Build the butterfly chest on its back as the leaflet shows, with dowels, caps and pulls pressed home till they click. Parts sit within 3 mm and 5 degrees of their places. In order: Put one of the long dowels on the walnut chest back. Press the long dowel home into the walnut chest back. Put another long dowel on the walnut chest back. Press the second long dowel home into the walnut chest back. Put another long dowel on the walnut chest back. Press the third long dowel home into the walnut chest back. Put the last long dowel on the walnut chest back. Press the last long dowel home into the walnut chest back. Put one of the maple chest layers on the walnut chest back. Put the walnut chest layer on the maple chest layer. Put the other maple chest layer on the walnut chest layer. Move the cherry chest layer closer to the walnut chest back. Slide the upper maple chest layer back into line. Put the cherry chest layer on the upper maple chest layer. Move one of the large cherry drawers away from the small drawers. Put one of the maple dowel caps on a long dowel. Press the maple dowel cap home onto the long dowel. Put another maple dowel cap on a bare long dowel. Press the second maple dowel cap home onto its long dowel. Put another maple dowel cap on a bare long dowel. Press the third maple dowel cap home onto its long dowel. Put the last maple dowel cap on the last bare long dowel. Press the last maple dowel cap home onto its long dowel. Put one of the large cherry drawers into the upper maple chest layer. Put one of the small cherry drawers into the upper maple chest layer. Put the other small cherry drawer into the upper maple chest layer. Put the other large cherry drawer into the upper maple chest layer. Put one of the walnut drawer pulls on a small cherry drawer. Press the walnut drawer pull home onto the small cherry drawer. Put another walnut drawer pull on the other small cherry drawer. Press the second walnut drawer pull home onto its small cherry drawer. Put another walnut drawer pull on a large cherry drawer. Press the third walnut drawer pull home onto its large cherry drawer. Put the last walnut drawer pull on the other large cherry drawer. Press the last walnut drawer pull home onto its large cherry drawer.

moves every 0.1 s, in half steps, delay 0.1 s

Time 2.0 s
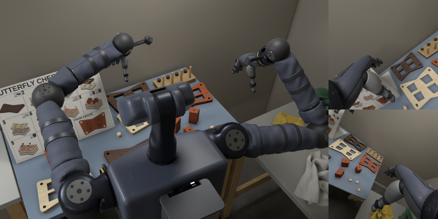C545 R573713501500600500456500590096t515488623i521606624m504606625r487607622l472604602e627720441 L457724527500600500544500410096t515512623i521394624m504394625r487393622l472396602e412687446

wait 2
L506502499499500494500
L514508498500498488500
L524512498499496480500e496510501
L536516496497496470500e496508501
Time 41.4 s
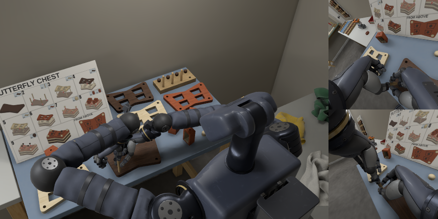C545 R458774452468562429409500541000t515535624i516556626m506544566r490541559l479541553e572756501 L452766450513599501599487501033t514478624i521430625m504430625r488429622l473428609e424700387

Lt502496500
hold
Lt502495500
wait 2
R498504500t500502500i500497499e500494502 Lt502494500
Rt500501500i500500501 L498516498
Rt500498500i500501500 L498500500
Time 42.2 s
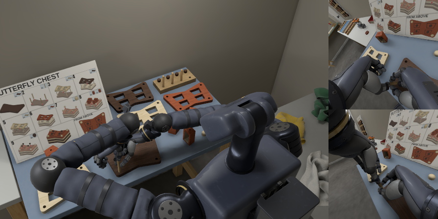C545 R458775452468562429409500541000t515535624i516557626m506544566r490541559l479541553e572756501 L452766450513599501599487501033t515478624i521430625m504430625r488429622l473428609e423700387

R498500502t500497500i500502500 L498480498
R498488502t500495500i500503499 L492462491t501496500
R500474500t500492500i499510499m500500502r500500502l500500501 L490452477t500500501
R502460502t500495500i499508499r500499504l500500502 L489456467t499503500
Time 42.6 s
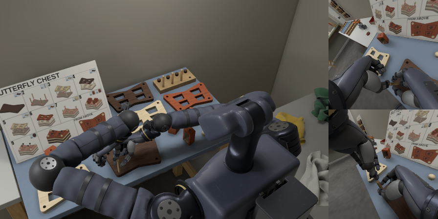C545 R458774452468562428409500541005t515531624i516559626m506544567r490541559l479541554e571755502 L450761449512599500599488502027t516472624i521430625m504430625r488429622l473428609e423697383

R505452507t500498500m500500502r500499505l500500503 L486466466t499504500
R510458525i500501500m500500502r500499504 L490484479
R514470536m500500502
R512484526m500500502r500500502l500500502
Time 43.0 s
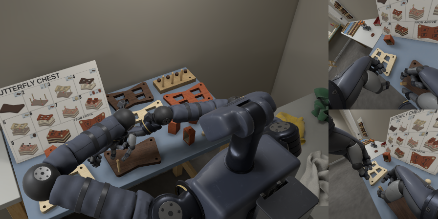C545 R459764455468563429409500541012t515528624i515566625m506544569r490540564l478541556e573750505 L448755443512599500599488501031t515476624i521430625m504430625r488429622l473428609e423696378

R506494509m500500502
Rm500500502
Rm500500502l501498502
Rm500500502
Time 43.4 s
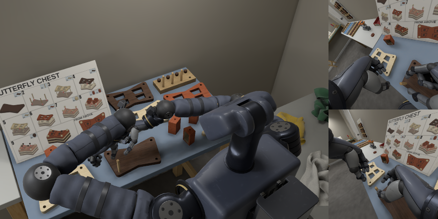C545 R460763458468562429409500541012t515528624i515566626m506544572r490540566l478541558e574749505 L448755443512599500599488501032t515476624i521430625m504430625r488429622l473428609e423696378

Rm500500502l500499501
hold
L500498500
L500500500
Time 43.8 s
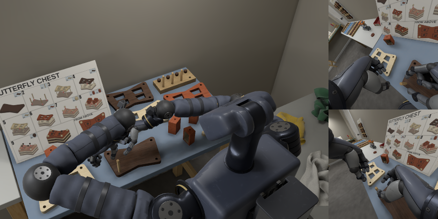C545 R460763458468562429409500541012t515528624i515566626m507544574r490540566l478539560e574750505 L448755443512599500599488501032t515476624i521430625m504430625r488429622l473428609e423696378

L503508508
L507518515
L510524521e504502526
L510526525e505502528
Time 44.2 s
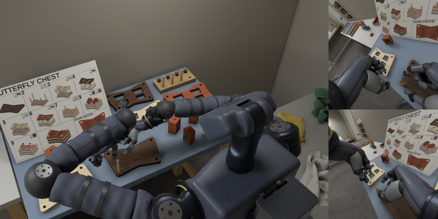C545 R460763458468562429409500541012t515528624i515566626m507544574r490540566l478539560e574750505 L450758446512599500599488501032t515476624i521430625m504430625r488429622l473428609e423697382

L510528523
L509528519
L506526511
L503524506
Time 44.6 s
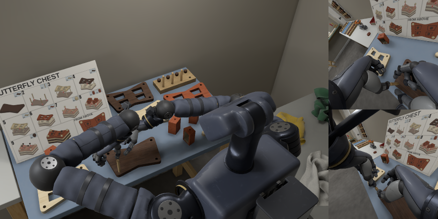C545 R460763458468562429409500541012t515528624i515566626m507544574r490540566l478539560e574750505 L451764450512599500599488501032t515476624i521430625m504430625r488429622l473428609e424699387

L500520500
L500516500
L500514500
L500512502t500499500
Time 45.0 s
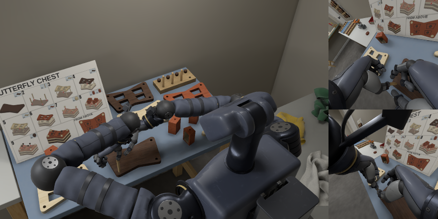C545 R461763457468562429409500541012t515528624i515566626m507544574r490540566l478539560e574750505 L452766451512599500599488502032t515477624i521430625m504430625r488429622l473428609e424700388

L500512502
L500512502500500500500
hold
Lt502499500
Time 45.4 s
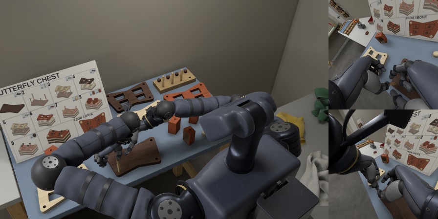C545 R461763458468562429409500541012t515528624i515566626m507544574r490540566l478539560e574750505 L452766451513599501599487502032t514476624i521430625m504430625r488429622l473428609e424700388

Lt502499501
hold
Lt503499501
L500504500
hold
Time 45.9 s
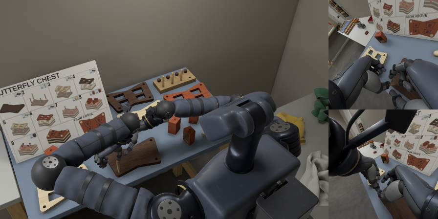C545 R460763458468562429409500541012t515528624i515566626m507544574r490540566l478539560e574750505 L452768451513599500599487502031t517476625i521430625m504430625r488429622l473428609e424701388

L502494500t499500499
L500478500
L497464496
L493458483t499501500
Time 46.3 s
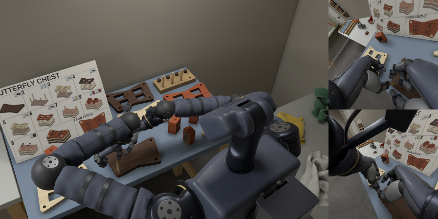C545 R460763458468562429409500541012t515528624i515566626m507544574r490540566l478539560e574750505 L452765451512599500599488501031t516476624i521430625m504430625r488429622l473428609e424699387

L489458471e496478462
L487464468
L487472472
L491486483
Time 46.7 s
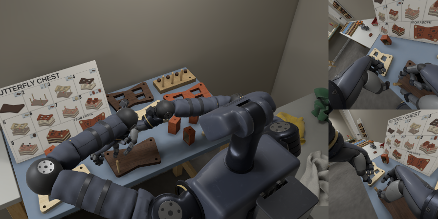C545 R460763458468562429409500541012t515528624i515566626m507544574r490540566l478539560e574750505 L449756445512599501599488502031t515476624i521430625m504430625r488429622l473428609e423696379

L497496494
hold
hold
hold
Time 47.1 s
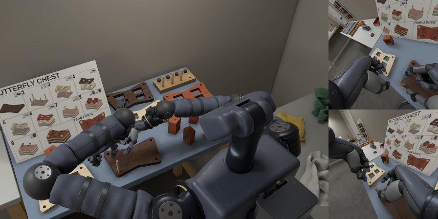C545 R460763458468562429409500541012t515528624i515566626m507544574r490540566l478539560e574750505 L449755444512599500599488501031t515476624i521430625m504430625r488429622l473428609e423696378

L502502502
L505512507
L506522513
L509532517
L509534519
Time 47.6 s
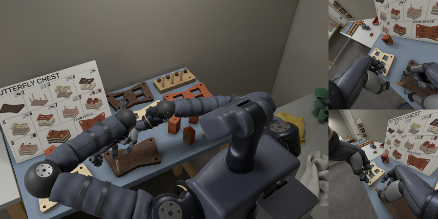C545 R460763458468562429409500541012t515528624i515566626m507544574r490540566l478539560e574750505 L450758446512599500599488501031t515476624i521430625m504430625r488429622l473428609e423697382

L508534513
L505528505
L502524502
L500518500
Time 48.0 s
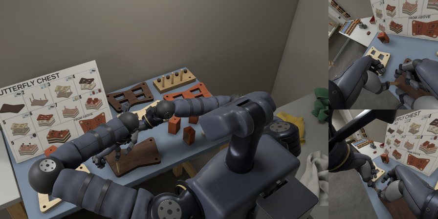C545 R460763458468562429409500541012t515528624i515566626m507544574r490540566l478539560e574750505 L451765448512599500599488502031t515476624i521430625m504430625r488429622l473428609e423700385

L500512500
L500512502498500500500
L501510504
L501510504
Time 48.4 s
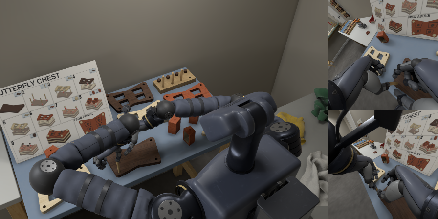C545 R461763458468562429409500541012t515528624i515566626m507544574r490540566l478539560e574750505 L451766449513599501599487501032t514477624i521430625m504430625r488429622l473428609e423701386

L501510504t501498501
L503510504
Lt502498501
hold
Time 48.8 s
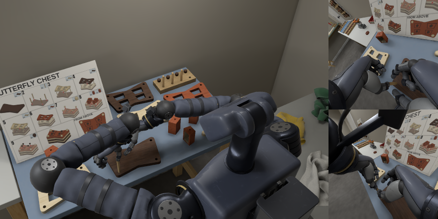C545 R461763458468562429409500541012t515528624i515566626m507544574r490540566l478539560e574750505 L452766450513599500599487501032t514476625i521430625m504430625r488429622l473428609e423701387

hold
L500492498t503499500e502488500
L499474496e503478495
L494460487
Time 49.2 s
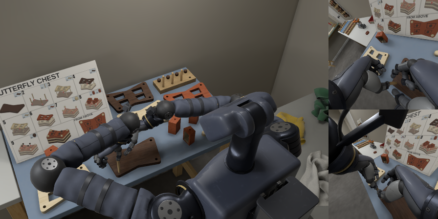C545 R460763458468562429409500541012t515528624i515566626m507544574r490540566l478539560e574750505 L452765450513599500599487502031t516476625i521430625m504430625r488429622l473428609e424698386

L490456473t499501499
L486462466
L485472468t499501500
L489484482
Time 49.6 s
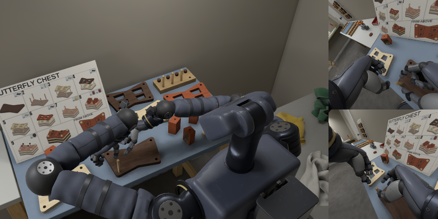C545 R460763458468562429409500541012t515528624i515566626m507544574r490540566l478539560e574750505 L449756444512599500599488502031t516476624i521430625m504430625r488429622l473428609e423696378

hold
hold
hold
hold
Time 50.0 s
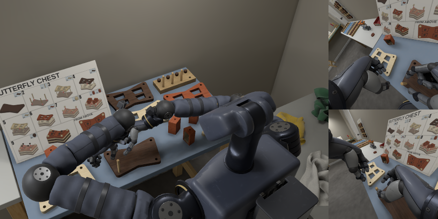C545 R460763458468562428409500541012t515528624i515566626m507544574r490540566l478539560e574750505 L448755443512599500599488501032t516476624i521430625m504430625r488429622l473428609e423696377

hold
R509490517500504500500 L507490503500516500500
R521480539500508500500 L515480506500532500500
R535480565500512500500 L526476510500546500500
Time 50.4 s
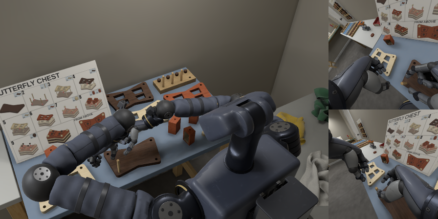C545 R461762460467562429410500543012t515528624i515566626m507544574r490540566l478539560e577749506 L449754443512599499599488494032t516476624i521430625m504430625r488429622l473428609e423695376

R544486584500516500500e564482518 L537480514500552500500
R548492595500518500500e571482515 L541486517500554500500e503490495
R549496601500518500500e573486510 L543492517500556500500e501492496
R551500601500516500500e570488505 L541494515500556500500e499498496
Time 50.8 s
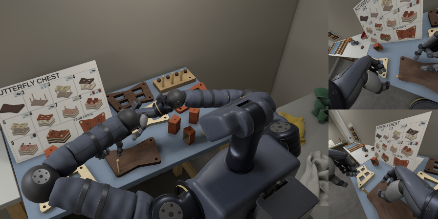C545 R471759479458562434415500553012t515528624i515566626m507544574r490540566l478539560e592745509 L457750446511599494589488457032t516476624i521430625m504430625r488429622l473428609e423693375

R551500599500516500500 L541494515502556500500
R551500599500518500500 L543496515502556500500
R551502599500518500500 L543498515500556500500
R551500601500518500500 L543498517500556500500
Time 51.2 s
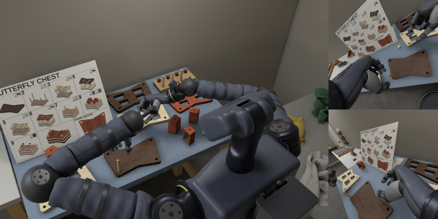C545 R481759500450562440423500564012t515528624i515566626m507544574r490540566l478539560e605743509 L466749449507599491564488424032t516476624i521430625m504430625r488429622l473428609e423695376

R549500601500518500500 L543498517500554498500
R549500601500518500500 L543500515500554498500e499502506
R549500599500518500500 L541500515500556500500
R551500599500518500500 L543500515502556500500
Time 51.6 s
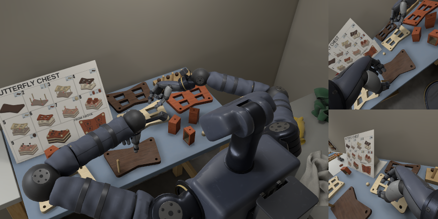C545 R492759523443562447432500573012t515528624i515566626m507544574r490540566l478539560e613741508 L475749453503599488528488405032t516476624i521430625m504430625r488429622l473428609e423695378

R551502599500518500500e522488498 L543500515502556498500
R551502599500518500500 L543500515500556498500
R549500599500518500500 L541500517500556500500
R549500599500518498500 L543502515500556500500
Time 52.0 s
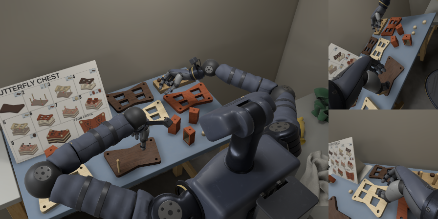C545 R503759544436562454442500582012t515528624i515566626m507544574r490540566l478539560e617740507 L484749456498599488486488402032t516476624i521430625m504430625r488429622l473428609e423698383

R549500599500518498500 L543504515500554500500e506506534
R549500599500518500500 L543504515500554500500e508506537
R549506597500518500500 L541506515500556500500e509514541
R548510595502518500500 L541506515500556500500e512520547
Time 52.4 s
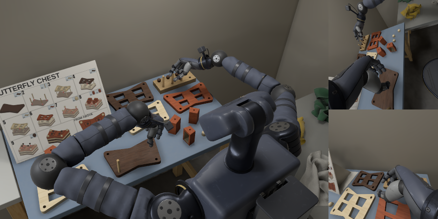C545 R513759566431562463453501588012t515528624i515566626m507544574r490540566l478539560e615739508 L493750460493599490448488415032t516476624i521430625m504430625r488429622l473428609e425700391

R543516588502516500500 L541506515500556498500e514520548
R533526565500514500500 L541512514500556498500
R521532541500510500500 L538516512502554500500
R509522519 L528520510502548500500
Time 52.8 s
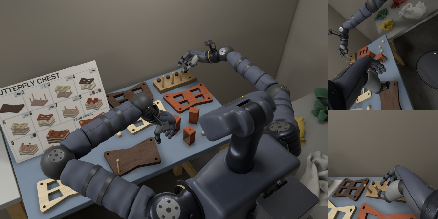C545 R522764583427562471463501593012t515528624i515566626m507544574r490540566l478539560e611740509 L502752463490599493418488444032t516476624i521430625m504430625r488429622l473428609e428705402

R503508506 L517520505500540500500
L508514501500522500500
hold
hold
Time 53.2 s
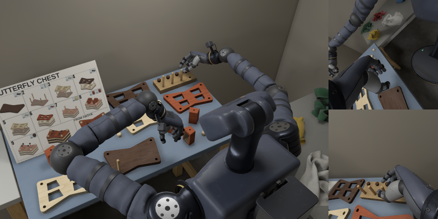C545 R522766585427562472464500593012t515528624i515566626m507544574r490540566l478539560e610741509 L506755464489599496407488465032t516476624i521430625m504430625r488429622l473428609e430709406

R500498500500502500500 L500500500500500500500
hold
hold
hold
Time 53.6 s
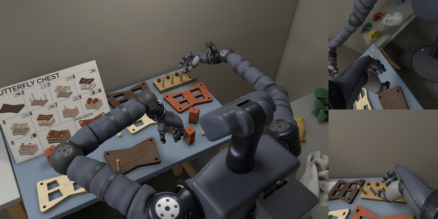C545 R522766585427562472465500594012t515528624i515566626m507544574r490540566l478539560e610741509 L506755465489599496407488465032t516476624i521430625m504430625r488429622l473428609e430709406

R500518500
R500534500500500498500
R500538500
R500530500
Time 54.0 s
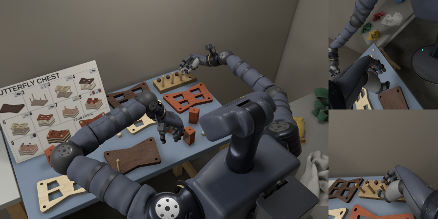C545 R522771585427563472465501594012t515528624i515566626m507544574r490540566l478539560e609743508 L506755464489599496407488465032t516476624i521430625m504430625r488429622l473428609e430709406

R502518500
hold
hold
hold
hold
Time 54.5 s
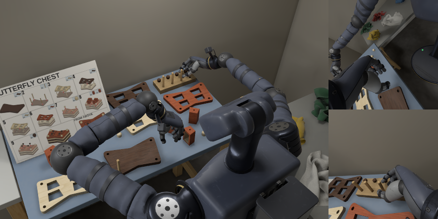C545 R523773585427563472465501594012t515528624i515566626m507544574r490540566l478539560e609744508 L506755464489599496407488465032t516476624i521430625m504430625r488429622l473428609e430709406

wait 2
Rt500504500i500495500
R498498500
Ri500494500
Rt500503500i501494500
Rt500503500i501494500
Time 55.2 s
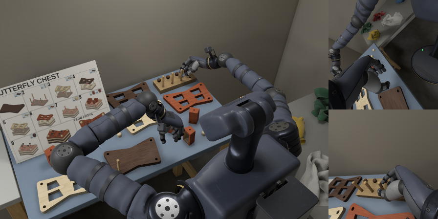C545 R522773585427563472465501594005t515532624i516561626m507544574r490540566l478539560e609744508 L506755464489599496407488465032t516476624i521430625m504430625r488429622l473428609e430709406

R500500498i501494500
Rt499503501i500494500
Rt500501500i500497499
Rt501505498i501494497m500500498r500500498l501500498
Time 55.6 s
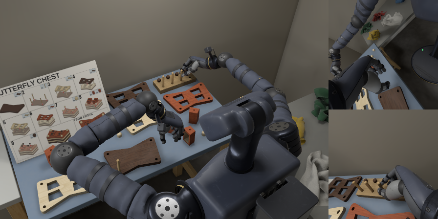C545 R522773585427563472465501594001t515533625i516556627m507544574r490540566l478539560e609744508 L506755464489599496407488465032t516476624i521430625m504430625r488429622l473428609e430709406

Rm500500497r500500497
Rt501511498i501492498m500500497l501500497
Rm500500497r500500497
Rt500509499m500500497r500500497l500500498
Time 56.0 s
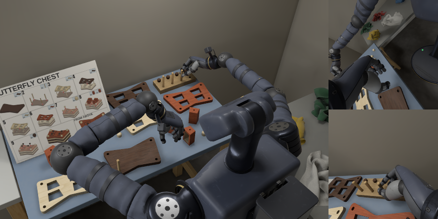C545 R522773585427563472465501594000t515535624i516555627m507544571r491540563l479539557e609744508 L506755464489599496407488465032t516476624i521430625m504430625r488429622l473428609e430709406

R500500500
Rm500500497r499501498l500501498
R500494500
R500482500
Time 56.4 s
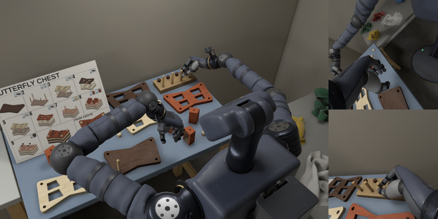C545 R522773585427563472465501594000t515534625i516554626m507544567r490541560l479540555e609744508 L506755464489599496407488465032t516476624i521430625m504430625r488429622l473428609e430709406

R500466500502498500500t501509497r500501499l500500499
R500454498502496500500
R492452489500492500500
R481460473498482500500e493480507
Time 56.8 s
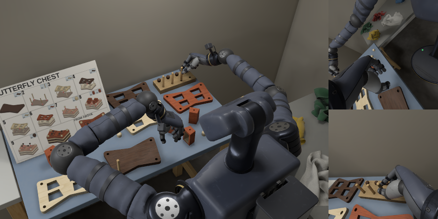C545 R522766584428563471463500593000t515533625i516553626m507544566r490541559l478540554e609741509 L506755464489599496407488465032t516476624i521430625m504430625r488429622l473428609e430709406

R468472453500474500500
R457482438500468500500
R450488429498464500500
R447492428498462500500
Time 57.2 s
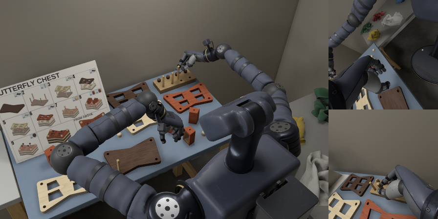C545 R515760573435563457445501584000t515533625i516553626m507544566r490542559l478540554e606740510 L506755464489599496407488465032t516476624i521430625m504430625r488429622l473428609e430709406

R449498425500462500500
R449500425500462500500
R451500425500464500500e464500504
R453500425498464500500
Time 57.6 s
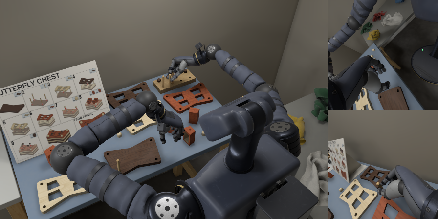C545 R504760556450562440424501565000t515533625i516553626m507544566r490542559l478540554e598741510 L506755464489599496407488465032t516476624i521430625m504430625r488429622l473428609e430709406

R457502422498464500500
R458502420500462500500
R462502419500462500500
R466502416500464498500
